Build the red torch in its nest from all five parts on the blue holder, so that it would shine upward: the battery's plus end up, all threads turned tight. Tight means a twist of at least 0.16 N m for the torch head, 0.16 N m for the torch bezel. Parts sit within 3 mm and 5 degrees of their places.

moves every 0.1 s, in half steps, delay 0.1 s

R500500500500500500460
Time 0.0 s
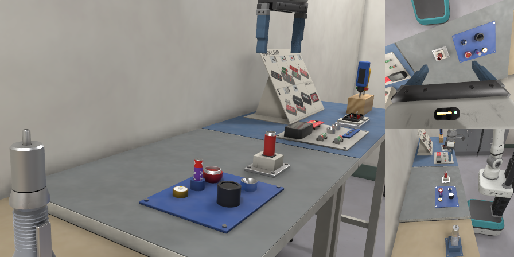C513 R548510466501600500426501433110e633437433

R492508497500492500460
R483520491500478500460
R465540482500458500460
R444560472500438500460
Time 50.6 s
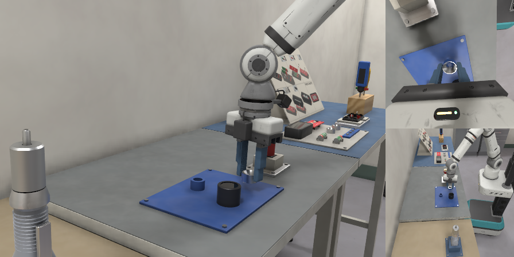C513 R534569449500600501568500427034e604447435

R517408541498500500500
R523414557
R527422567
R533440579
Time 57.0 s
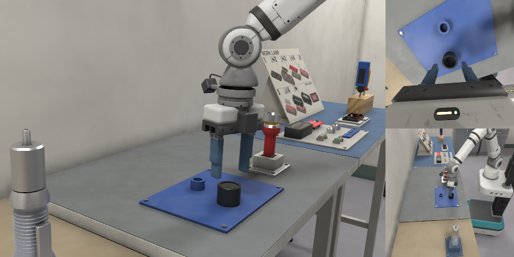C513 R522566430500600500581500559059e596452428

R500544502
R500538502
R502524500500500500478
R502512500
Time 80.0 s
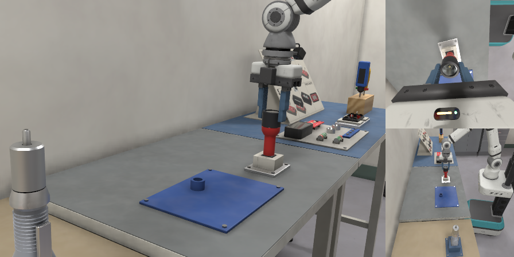C513 R552550486500600500566500425044e619443445

R500500500498616502500
R500500500498616502500
R498500500498616500500
R498500500498616500500
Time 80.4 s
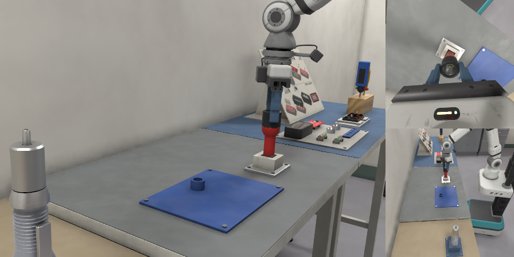C513 R552550486500600500487500401044e619442445

R498500500498616502500
R500500498500616502500
R498500498500616502500
R498502500498614502500
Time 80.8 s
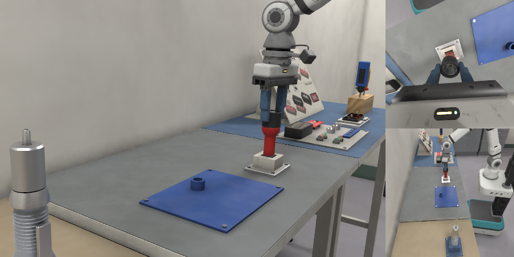C513 R552550486501600501412501453044e619443445

R498502500497614504500
R498502500499616504500
R498502500500616502500
R498502500500616502500
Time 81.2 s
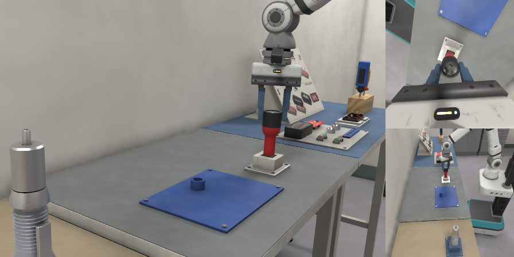C513 R552551486501600500403501524044e619443445

R498502500499616504500
R498502500499612504500
R500502502500594502500
R500502502500576502500
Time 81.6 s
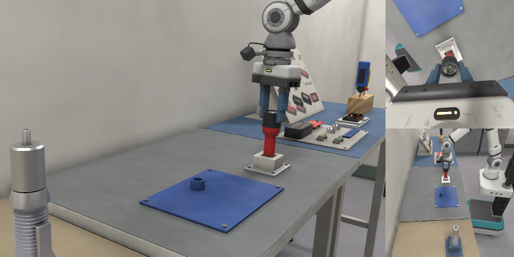C513 R552551486501600500450501587044e619443445

R500502502500566502500
R500502502500560500500
R500500500500540500500
R500500500
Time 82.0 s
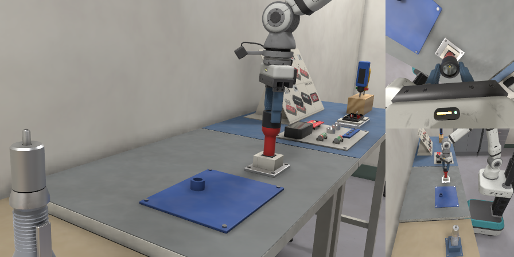C513 R552551486500600500493500600044e619443445

hold
hold
R500500500500504500510
hold
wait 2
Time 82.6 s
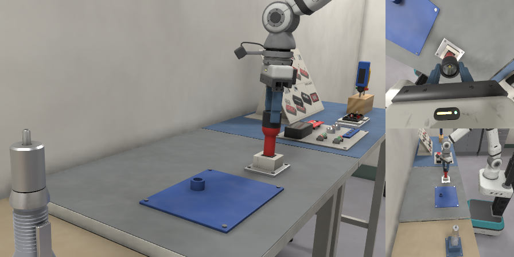C513 R552551486500600500494500600046e619443445

hold
hold
hold
hold
R500482500500500500521
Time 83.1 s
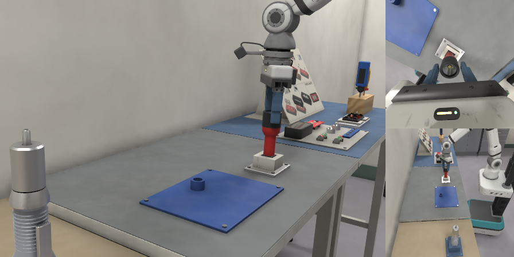C513 R552551486500600500495500600053e619443445

R502458498
R509426493
R520404487
R536404478
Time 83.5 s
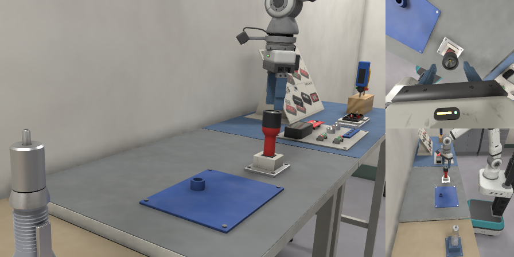C513 R553537485500600500495500600075e626440441

R548418470
R541442472
R527464482
R512486492
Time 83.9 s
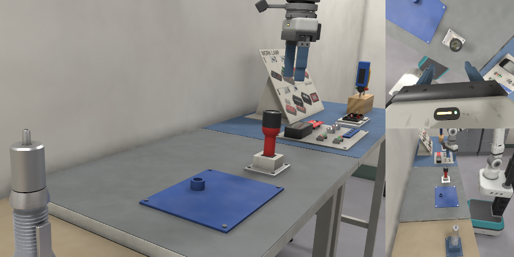C513 R562524479500600500495500600074e638437434

hold
hold
hold
hold
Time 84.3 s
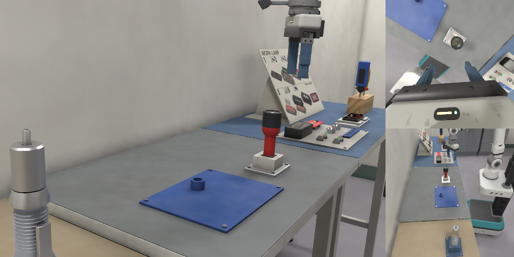C513 R562523479500600500495500600074e638437434

hold
hold
hold
hold
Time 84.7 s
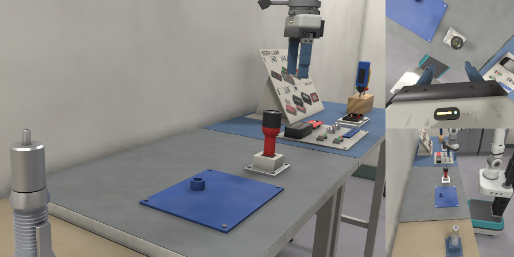C513 R562523479500600500495500600074e638437434

hold
hold
hold
hold
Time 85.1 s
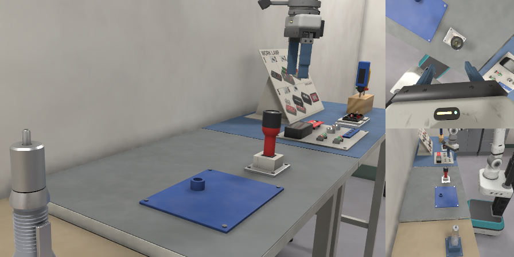C513 R562523479500600500495500600074e638437434

done
